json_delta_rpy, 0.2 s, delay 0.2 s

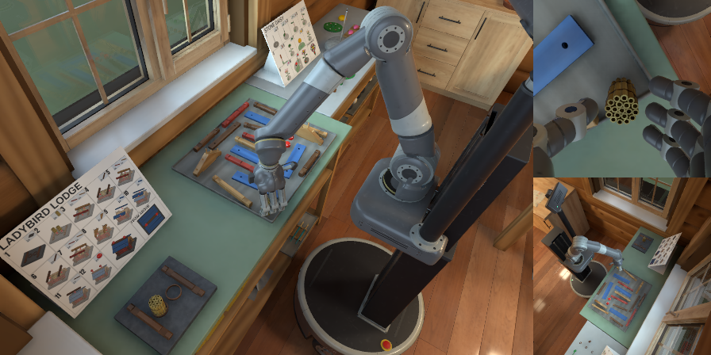R 427 215 79, 0 -1 -100, -81 58 0, 50, tips 0 -38 176, 30 36 178, 0 36 178, -30 36 178. Base. Camera 66 841 1025, 33 -57 -75, -84 -55 4

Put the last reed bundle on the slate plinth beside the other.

{"arm": {"position": {"x": 0.2, "y": 0.4, "z": -1.9}}}
